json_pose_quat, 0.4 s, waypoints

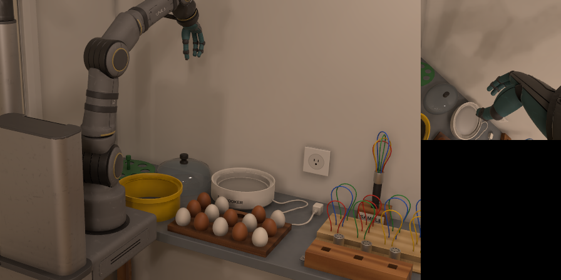R 489 -19 1299, 0 0 -100, 100 0 0, 41, tips 13 12 105, 18 65 106, 3 65 105. Base. Camera -1159 -934 1701, 84 43 -33, 47 -88 3
{"arm": {"position": [0.489, -0.019, 1.299], "rotation": [0.001, -0.707, -0.707, 0.002], "gripper": 0.041, "thumb": [0.013, 0.012, 0.105], "index": [0.018, 0.065, 0.106], "middle": [0.003, 0.065, 0.105]}, "base": [0.000, 0.000, 0.000]}

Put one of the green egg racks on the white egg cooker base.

{"arm": {"position": [0.543, 0.060, 1.240], "rotation": [0.000, -0.707, -0.707, 0.000], "gripper": 0.029, "thumb": [0.013, 0.021, 0.103], "index": [0.018, 0.058, 0.104], "middle": [0.004, 0.060, 0.104]}}
